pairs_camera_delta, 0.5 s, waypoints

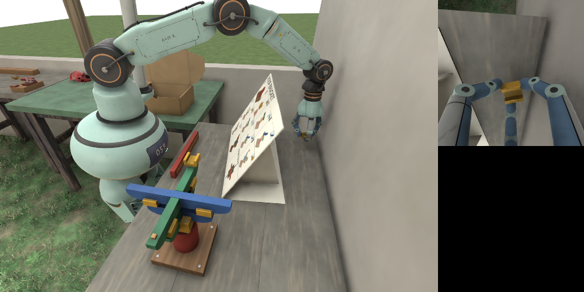R 345 -43 871, 5 86 51, 75 31 -58, 34, tips 0 -25 146, 21 12 146, -21 12 146. Base. Camera 527, -3 -82 -57

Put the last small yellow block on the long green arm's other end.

position x=-17 y=-60 z=-58 rotation rx=-0.1 ry=-3.4 rz=-2.5 grip=-15 thumb thumb_x=+0 thumb_y=+7 thumb_z=-3 index index_x=-9 index_y=-5 index_z=-4 middle middle_x=+9 middle_y=-5 middle_z=-4 | base forward=+0 left=+0 turn_left=+0.0
